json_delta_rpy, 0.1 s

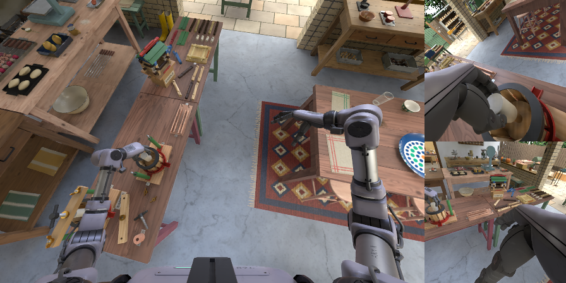R 461 -291 459, -26 42 -87, 86 52 0, 96, tips 15 -12 123, 26 105 124, 5 106 125, -16 106 122, -40 102 103. L 438 395 178, -2 -2 -100, -74 67 0, 31, tips 14 -21 124, 22 -68 126, 5 -67 125, -12 -42 56, -28 -39 51. Base. Head 0 69. Camera 216 0 981, 36 0 -93, 0 -100 0

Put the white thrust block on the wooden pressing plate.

{"left": {"position": {"x": 0.1, "y": 0.2, "z": 1.2}, "grip": 0.19, "thumb": {"thumb_x": -2.0, "thumb_y": 13.0, "thumb_z": 3.0}, "index": {"index_x": 1.0, "index_y": -8.0, "index_z": 3.0}, "middle": {"middle_x": 0.0, "middle_y": -5.0, "middle_z": 2.0}, "little": {"little_x": 0.0, "little_y": 1.0, "little_z": 1.0}}}
